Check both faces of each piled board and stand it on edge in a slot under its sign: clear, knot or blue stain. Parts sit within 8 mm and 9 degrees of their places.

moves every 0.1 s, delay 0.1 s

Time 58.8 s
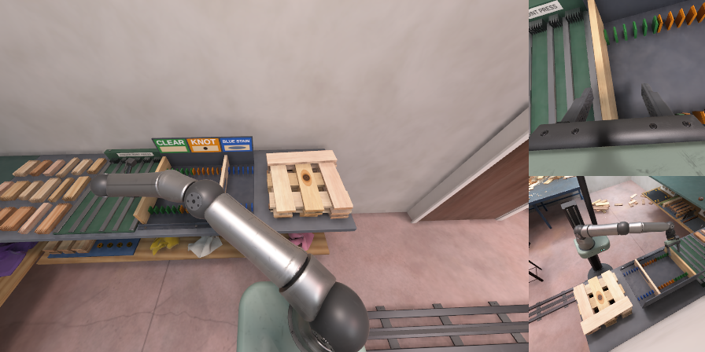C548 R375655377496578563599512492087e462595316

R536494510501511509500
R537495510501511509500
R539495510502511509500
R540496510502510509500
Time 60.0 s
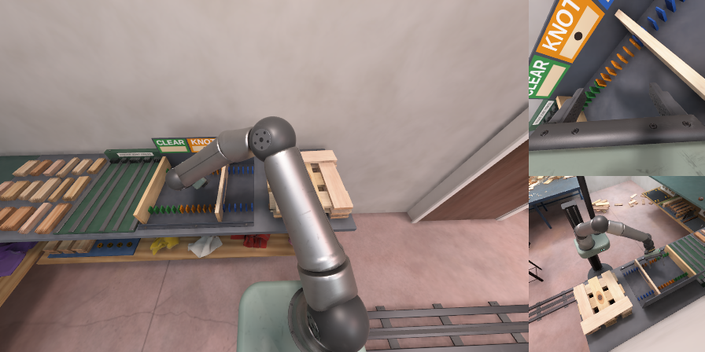C548 R429649390493567574571556456096e504560330

R546497510505508510500e530485499
R546496509505508510500e530488499
R546496509505507510500
R547496509506507510500
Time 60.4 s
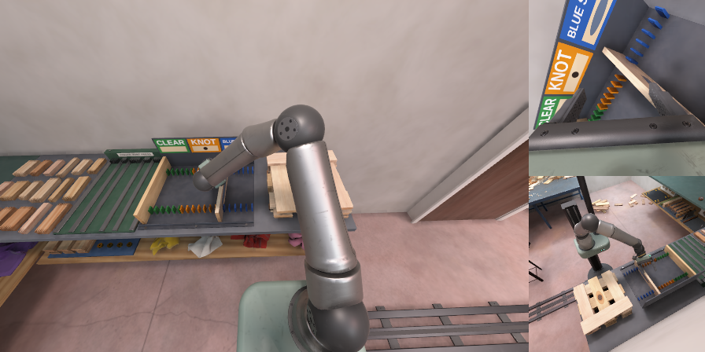C548 R449647394492560580556569454096e517553329

R549496509506507511500
R550496509507507511500e533494498
R552496509507507511500e535497499
R553496510507506510500e535497498
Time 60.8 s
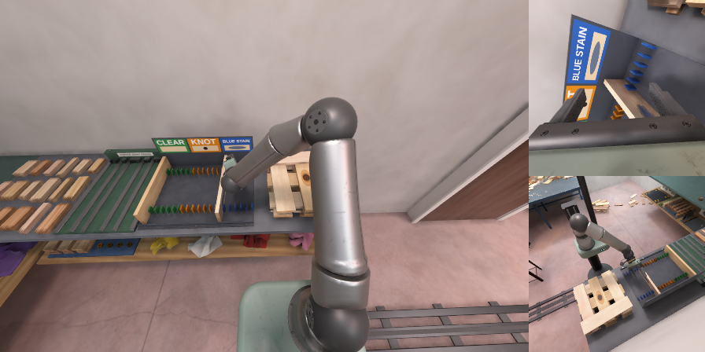C548 R471646398492550586539581456096e530549327

R554496509508505510500e535499498
R554496508509505510500e536502499
R553496508508505510500e537504498
R553496509508504509500
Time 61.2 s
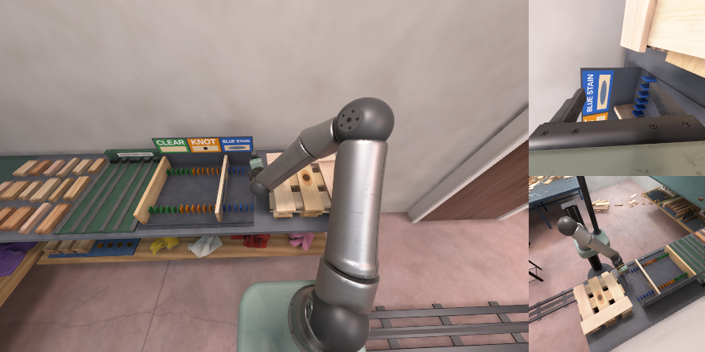C548 R495644401492538592522591464096e546548326

R554497509509504508500
R554498508509504508500
R552499507508503507500
R546499507507502506500
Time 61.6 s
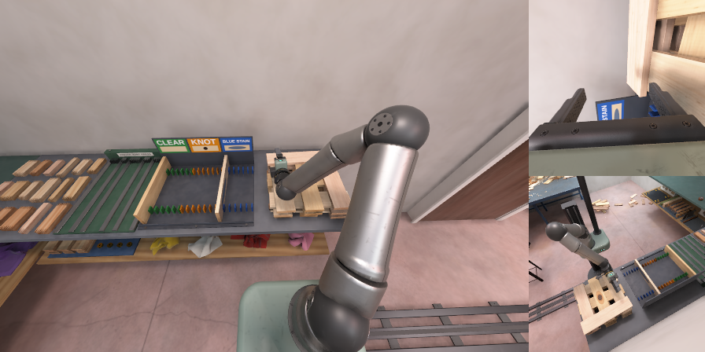C548 R518643405493525597508597475096e563551324

R537500506505502505500
R525501504503501503500
R515501502502501501500
R507501501
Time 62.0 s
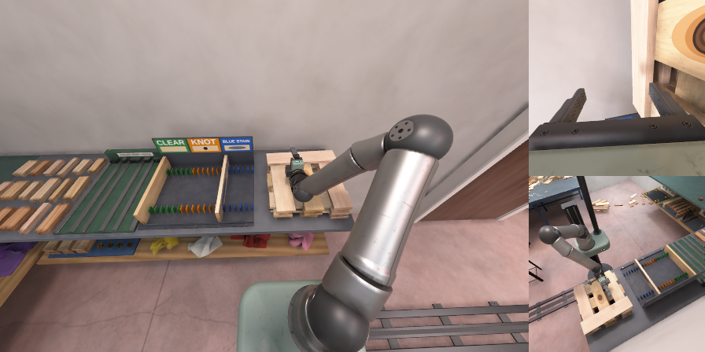C548 R533643407494518598502598482096e574555322

hold
hold
R500504502
R500509504
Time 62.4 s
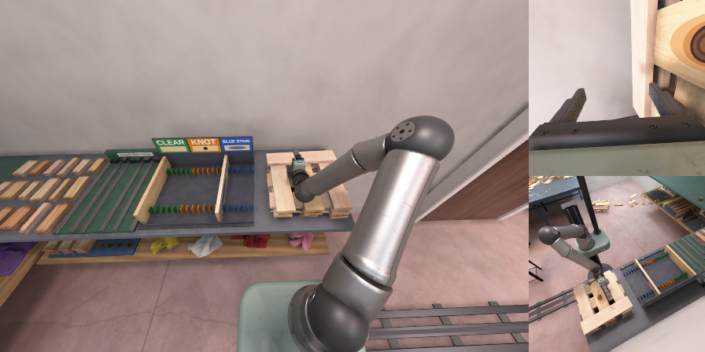C548 R533643407495518598502598482096e575555322

R500516511
R499520518
R499515523500500501500
R498506523
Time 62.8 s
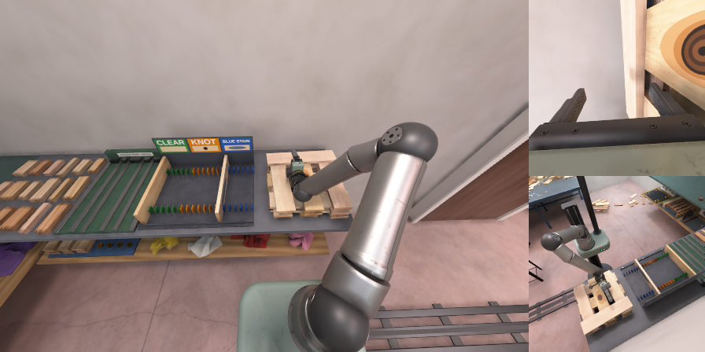C548 R533650413495518598502598482096e576562327

R498501520
R499500516
R500500510
R500499506
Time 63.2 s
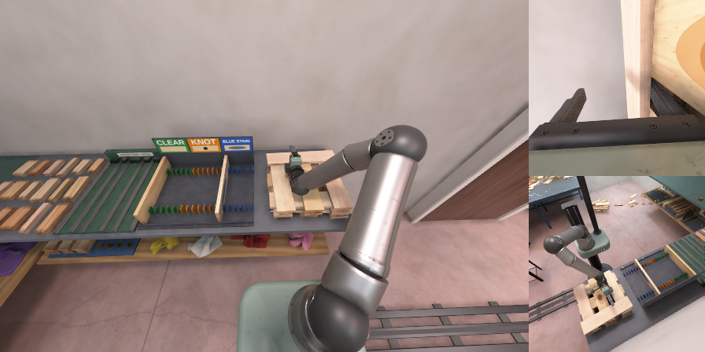C548 R533651421495518598501598482096e575565330

hold
hold
R500500500500500500460
hold
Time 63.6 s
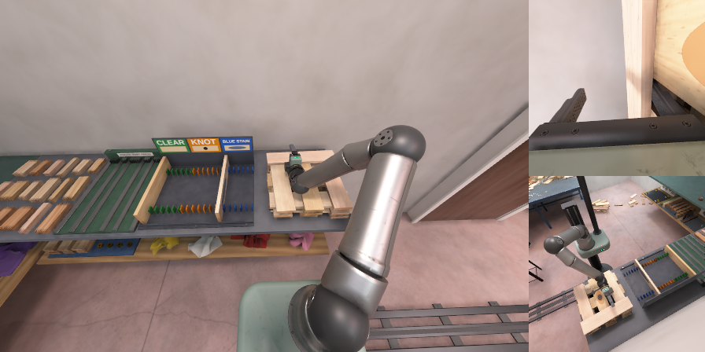C548 R533651422495518598501598482096e575566331

hold
hold
R500500500500500500486
R500503499495500499500
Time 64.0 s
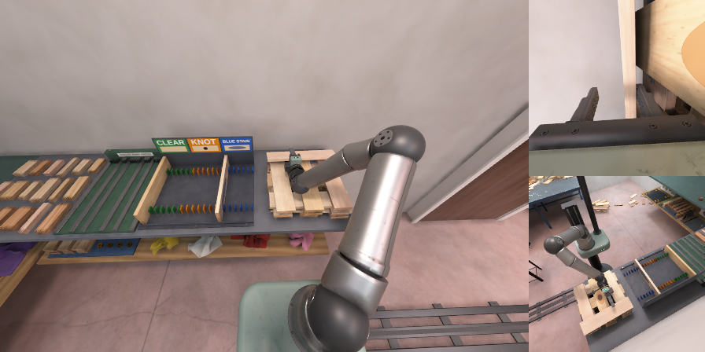C548 R533651422495518598501598482043e575566331

R500506499489500499487
R500507499486500499500
R500507499487500499500
R500504499492500499500
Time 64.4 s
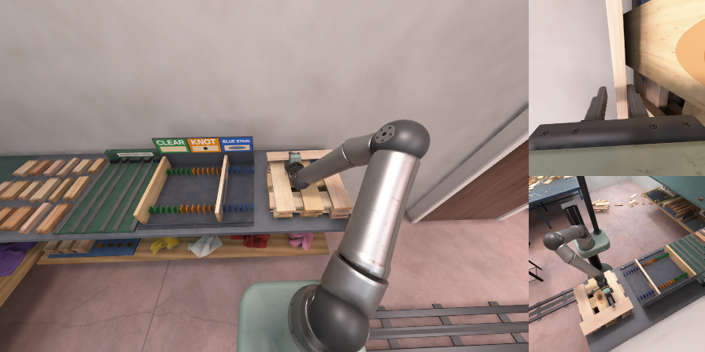C548 R533653422495533594502594467029e572561328

hold
hold
R500500500500500500471
hold
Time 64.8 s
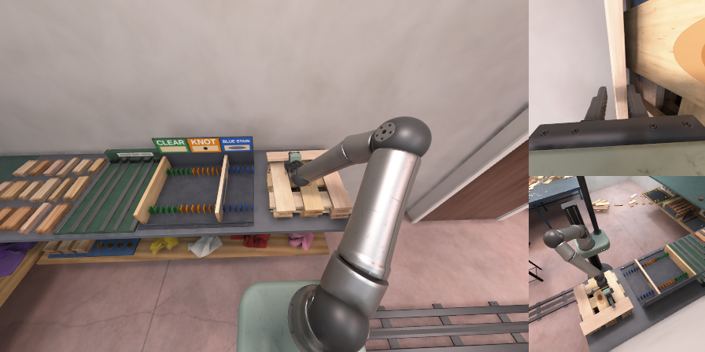C548 R533654422495538592503593462029e571559327

hold
hold
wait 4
R500501499
hold
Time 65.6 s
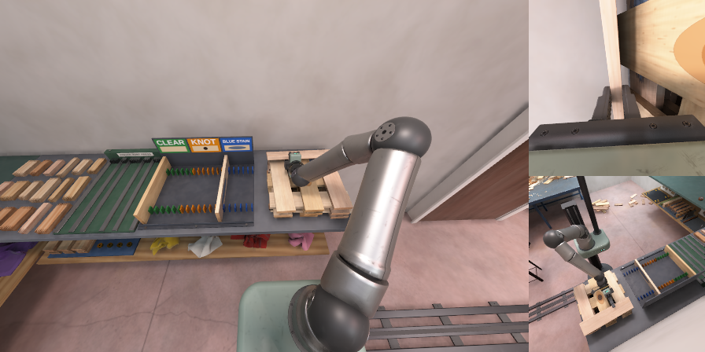C548 R533654422495537593503593463015e571559327

hold
hold
R500499500498500500500
R500497500495500500500
R500495501491499499500
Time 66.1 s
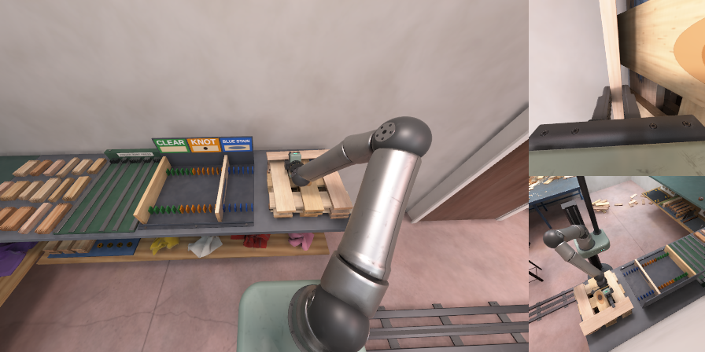C548 R533654422495539592503592461015e571559327

R500492501489499499500
R500491501488499499500
R500490500488498498500
R500489499488497498500
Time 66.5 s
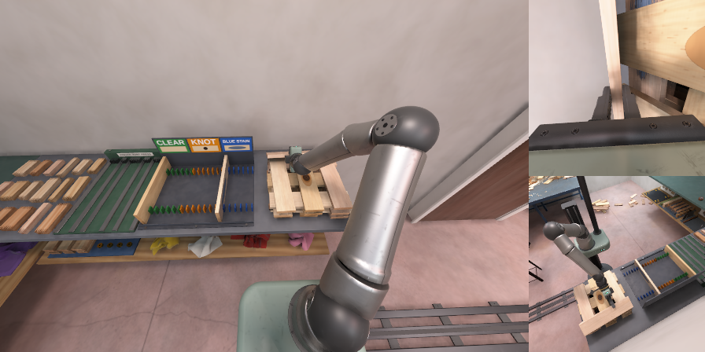C548 R533651422494555584504584446015e565551322

R499489498488497498500
R499490497488496498500
R499492495488495497500
R500493493488494497500
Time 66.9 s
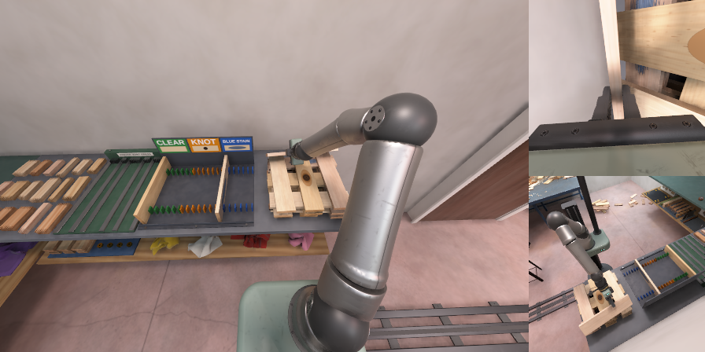C548 R532647421490570571510572431015e555543317

R498492492489493497500
R498492491489492497500
R498493489488491496500
R497494486487490495500
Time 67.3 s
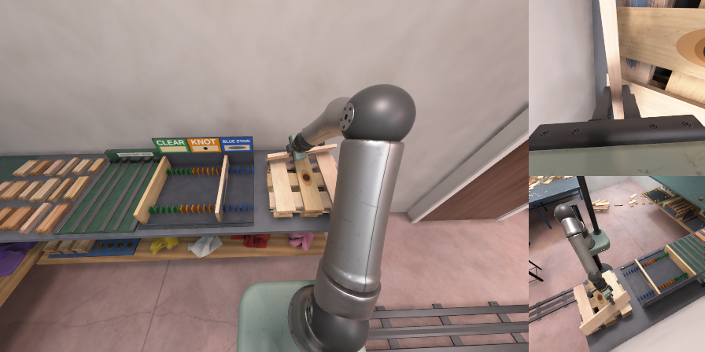C548 R532644417486582556520557421015e543539315

R496494484487489494500
R496495483487487494500
R495496482488487494500
R494497480489487494500
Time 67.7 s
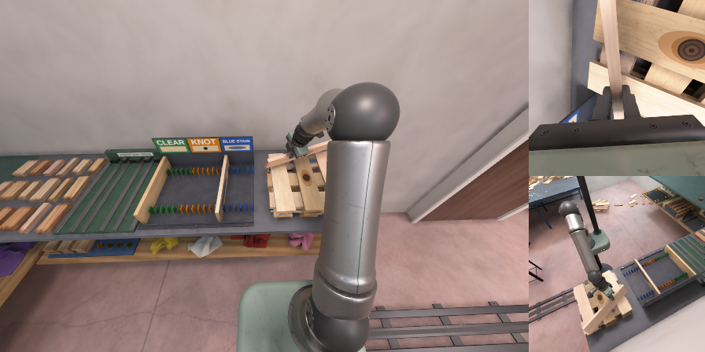C548 R530642410484592535539538416015e536537314

R493497480490486493500
R492498479490486493500
R491498479490486493500
R490498478491486492500
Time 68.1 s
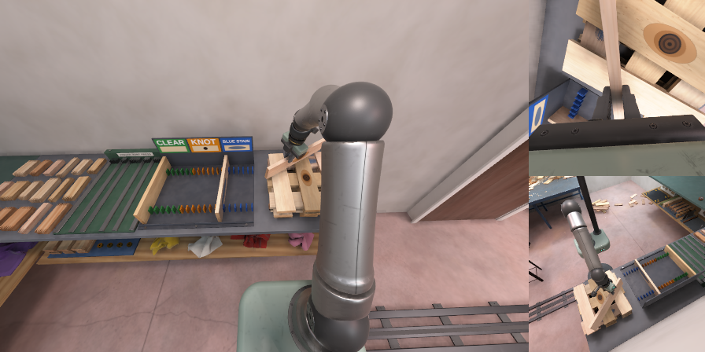C548 R526641401488598517559520422015e533537313

R490498478491486491500
R490499477492486491500
R490499477492486491500
R489500476492486490500
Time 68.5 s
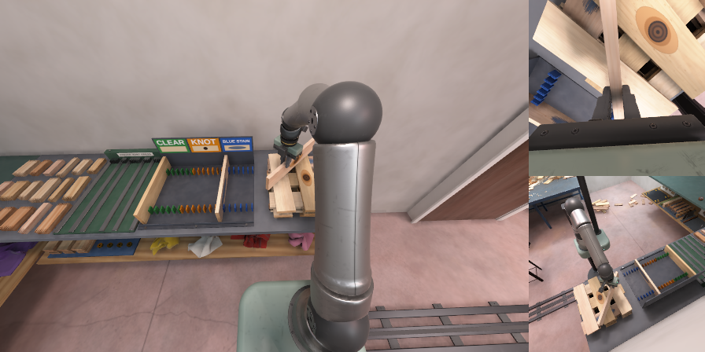C548 R522640391499600502576502435015e529536312

R488500477493486489500
R488500479494487489500
R489500481494489490500
R491501486496492492500
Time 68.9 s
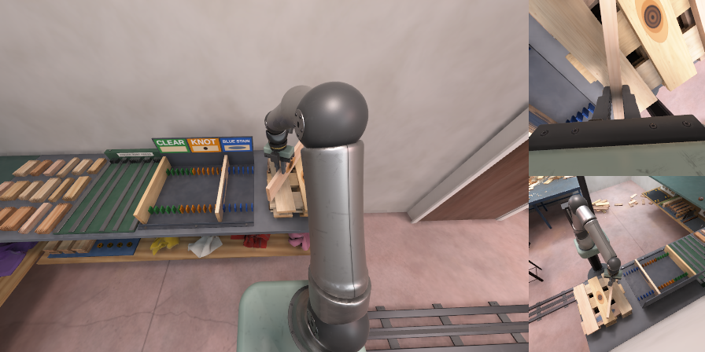C548 R517640381516598493586483453015e523536310

R494501491498495494500
R497500496499498497500
hold
R500499500
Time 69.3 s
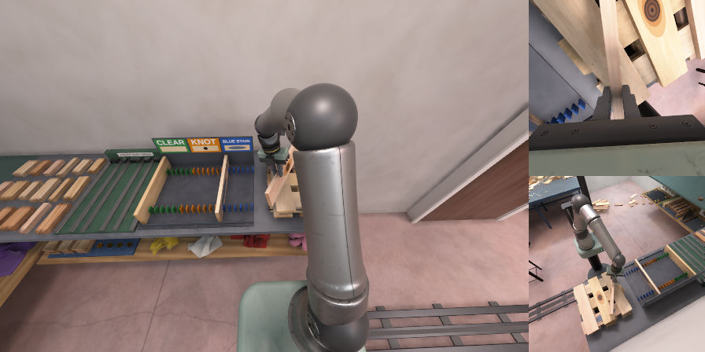C548 R515641378523597490588475459015e519536309

hold
hold
hold
R492498501501499500500
R483495501502497500500
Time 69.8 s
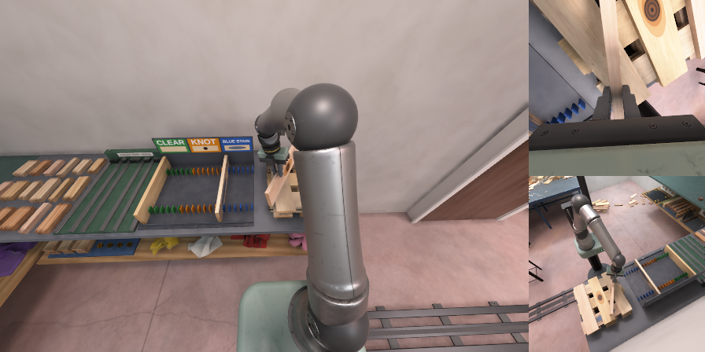C548 R515641378523597490588475459015e519536309

R468493499502496501500
R457492497502495501500
R449494494502494502500
R446496491501493502500
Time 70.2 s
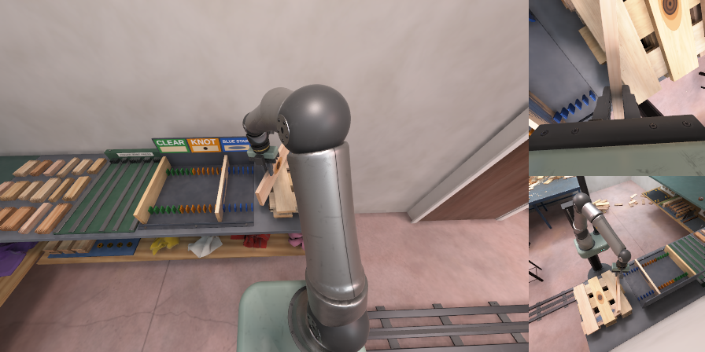C548 R502638377522597494590477464015e515536307

R446497489501493502500
R446500489501493503500
R446501489501493504500
R446502490501493504500
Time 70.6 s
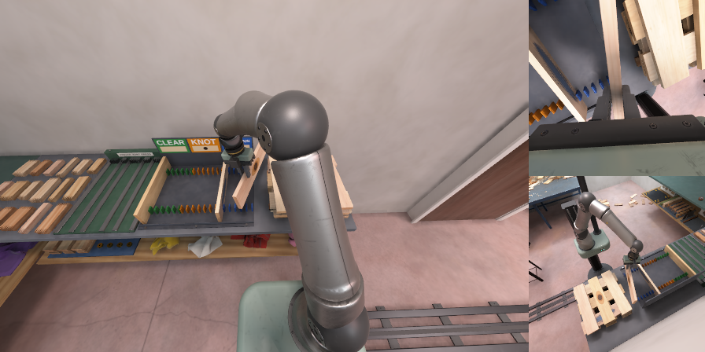C548 R478637373519598497594481473015e508537306

R446504490500493503500
R445505490500493504500
R445506492500493505500
R445507493501493505500
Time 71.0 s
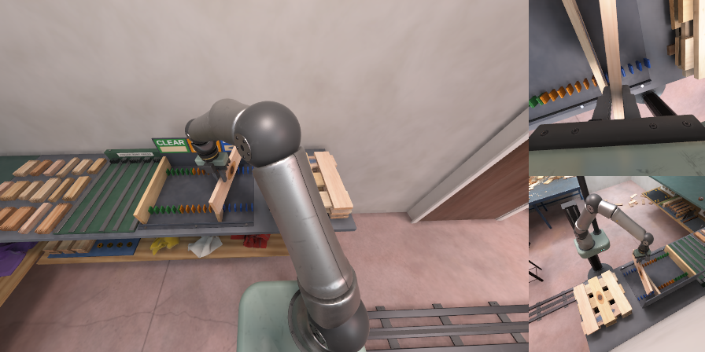C548 R454639369514599499598486484015e499542308

R445509496501493505500
R445510499500493506500
R447513504500494507500
R448516507501494507500
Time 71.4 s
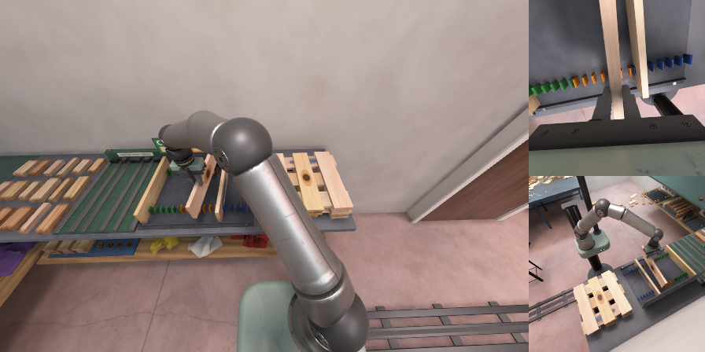C548 R430643367506600500600494494015e489551312

R455521511501494507500
R465525514501496507500
R481528514501498504500
R494528512
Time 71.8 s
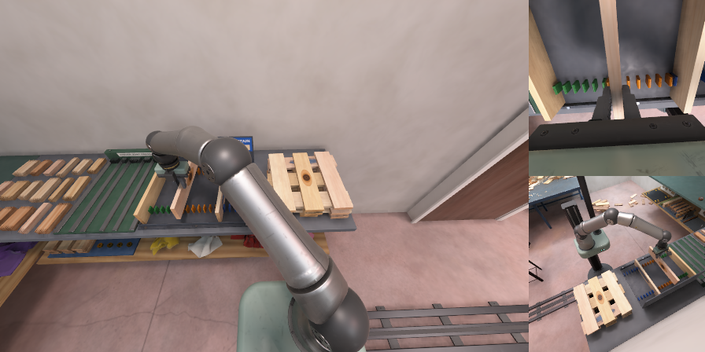C548 R412651370497600500600503502015e480565318

R500524509
R502520505
R501516501
R500513501
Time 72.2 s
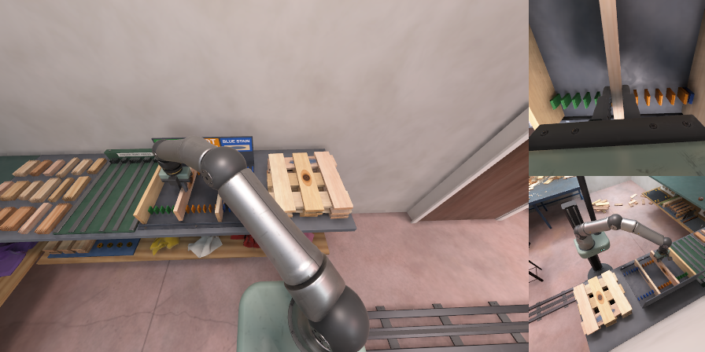C548 R408663375495600500600505503015e477573321

R500510500
R500506500
R500502500
hold
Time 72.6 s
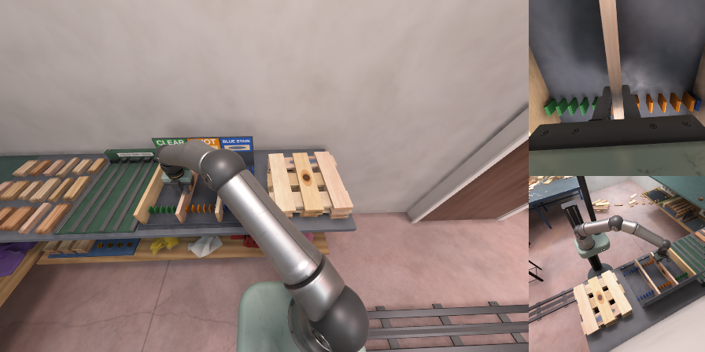C548 R408668375495600500600505503015e476575322

hold
R500502500500500501510
R500502500500500501506
hold
hold
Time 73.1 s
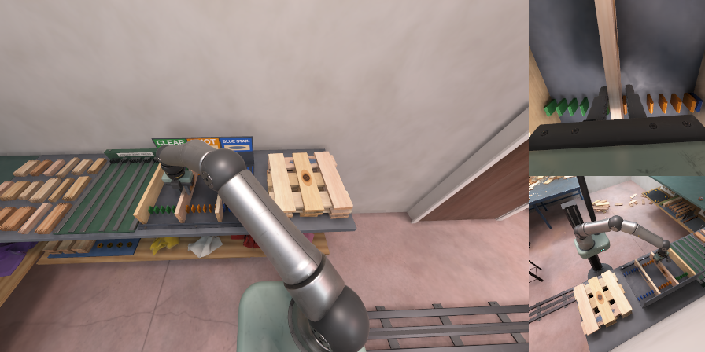C548 R408668375494600500600506503021e476575322

R500499500
R500497500
R500492500
R500486500
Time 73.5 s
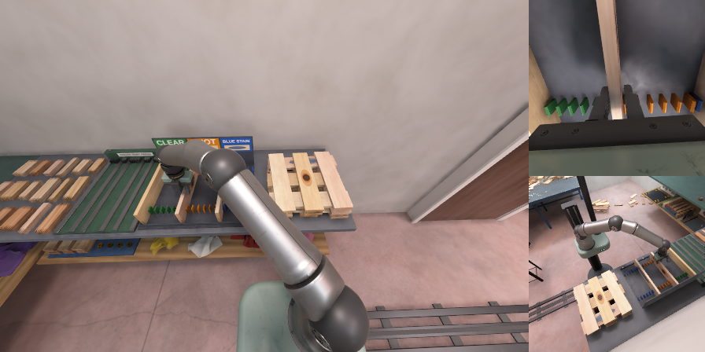C548 R408668375494600501600506503021e476575322

R500485500
R500487500
R500492500
hold
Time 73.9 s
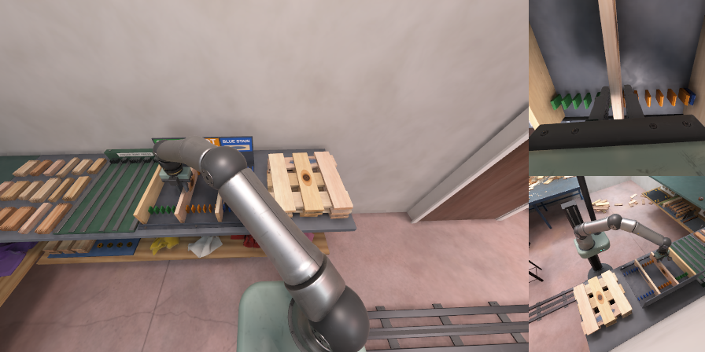C548 R408662375494600501600506503021e477572321

R500500500
hold
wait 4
B500496500
B500487500
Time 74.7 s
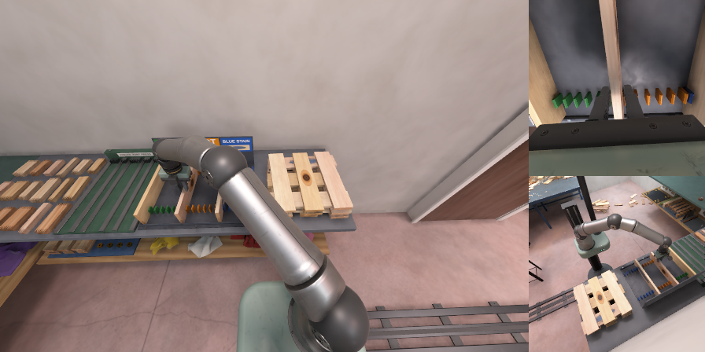C548 R408661375494600500600506503021e477572321

B500479500
B500481500
hold
hold
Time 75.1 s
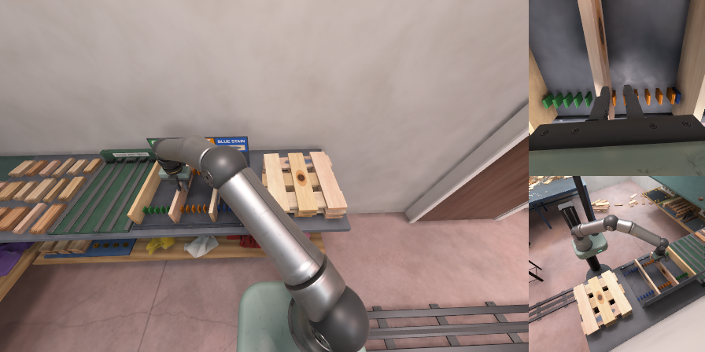C548 R408661375494600501600506503021e477572321

hold
hold
hold
hold
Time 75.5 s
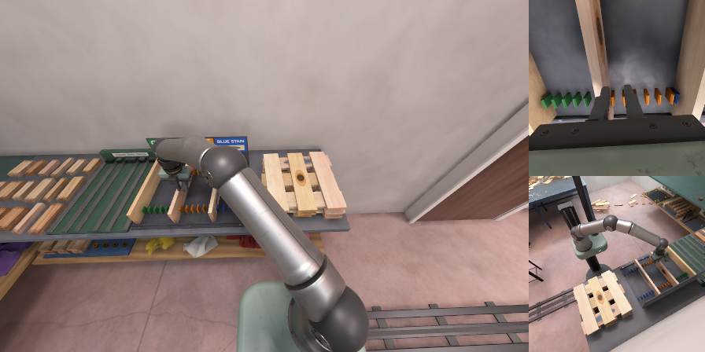C548 R408661375494600500600506503021e477572321

R505498502500500502540
R511496505500500504540
R523492509499500508540
R533489511499500512535
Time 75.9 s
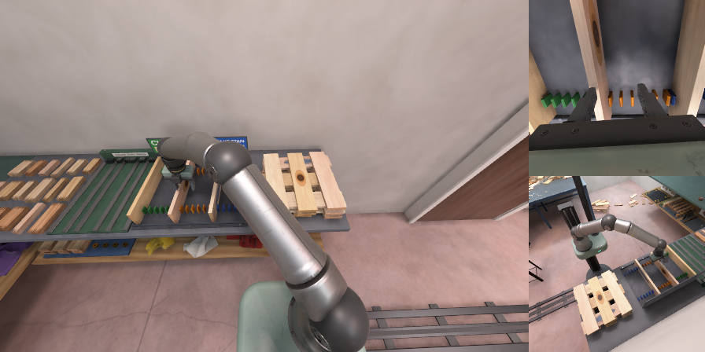C548 R412660376490599500599510503062e480569321

R542487512499500514500
R546488511499500514500
R548489510499500513500
R549489508500499512500
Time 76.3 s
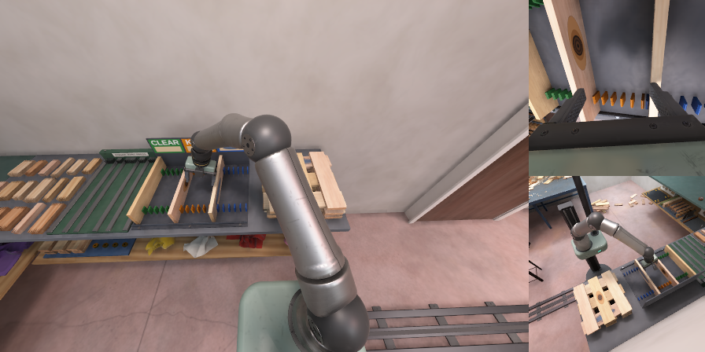C548 R430655381470595499595530503096e500556325

R548489507500499512500
R547491506499500512500
R548492505499500511500
R548492504499499511500
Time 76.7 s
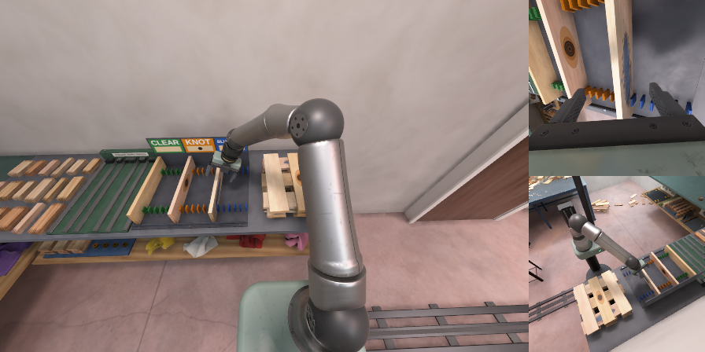C548 R451651384453588499588547503096e524549326

R549492504499499511500
R549493504499500511500
R550493503499500511500
R551493502499499510500
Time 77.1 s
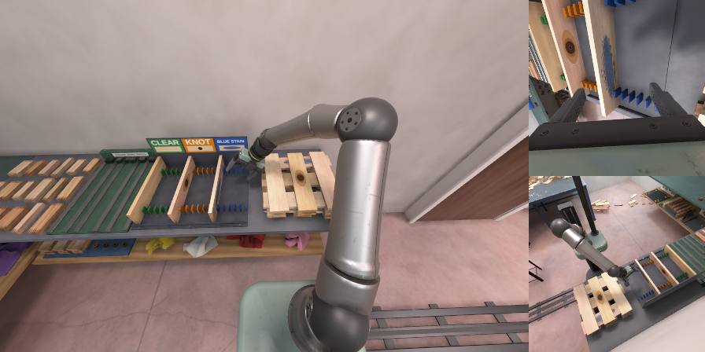C548 R473647385439579498579561504096e548548326

R551493502499499510500e550509491
R550494501499500510500
R552495501499500511500
R551495501500500510500
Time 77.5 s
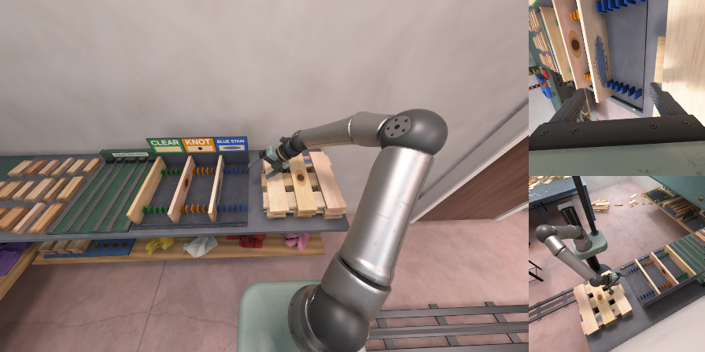C548 R495644386428569497569572503096e569552322

R552495501500500510500
R552496500499500510500
R552496500499500510500
R551497499499500509500
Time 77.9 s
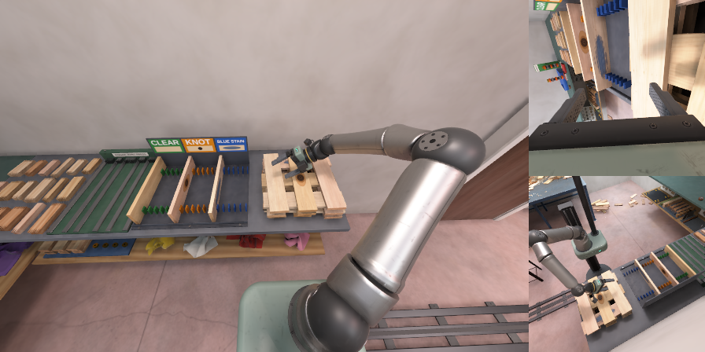C548 R518642386418557497557582503096e586558316

R551498498499499509500
R551498499499499510500
R552499499500500509500
R552500498500500509500
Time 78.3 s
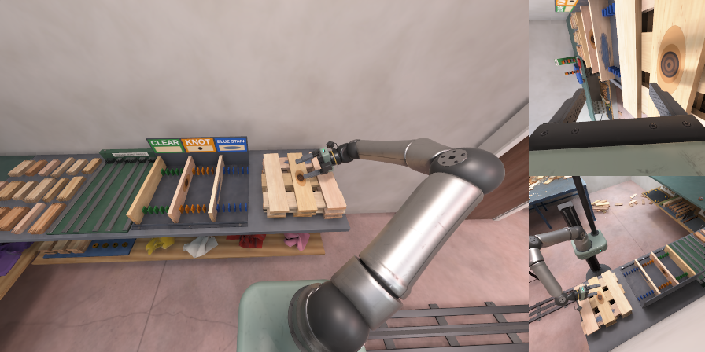C548 R541641385411544496544590503096e598566311

R551500497499500509500
R552502497499501509500
R552504496499501508500e521530493
R551505495499500508500
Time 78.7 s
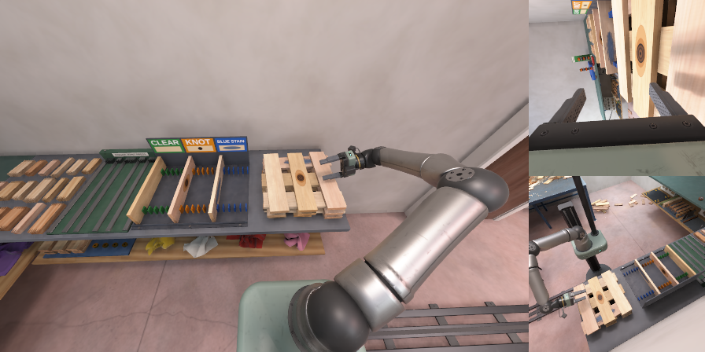C548 R564641384405532497532595502096e608576308

R549507495500500508500
R546509495500501507500
R538509495500501506500
R528508496499501505500
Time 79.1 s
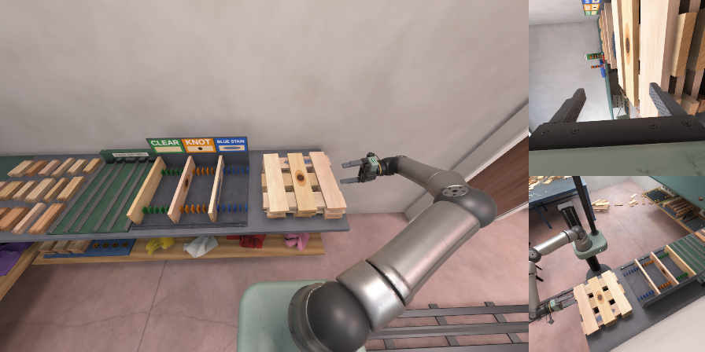C548 R586645381402521498521598501096e615591306

R517506497
R509503498500500501500
R503501500
hold
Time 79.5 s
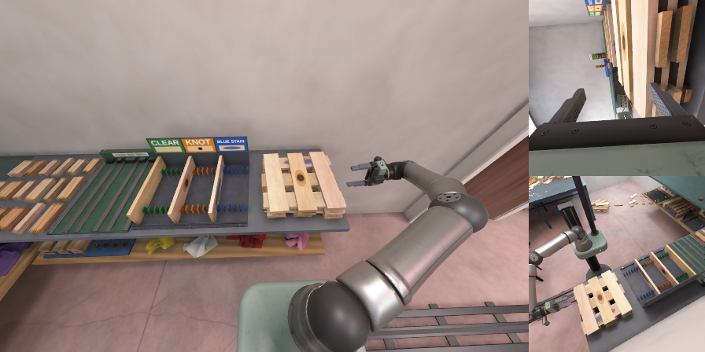C548 R592647380402518498518598501096e616598307

hold
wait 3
R499500500
hold
hold
